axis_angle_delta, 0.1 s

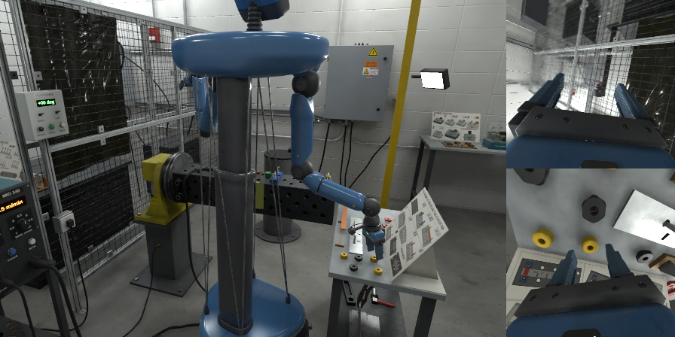R 130 -559 44, 16 -17 -97, 72 69 0, 54. L 346 677 669, 46 78 -42, -86 50 0, 94. Base. Camera -1107 -709 791, 81 50 -31, 53 -85 1

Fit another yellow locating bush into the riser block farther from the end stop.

right position: 0.0 0.0 -1.9
left position: 0.0 0.0 0.0
base: 0.0 0.0 0.0
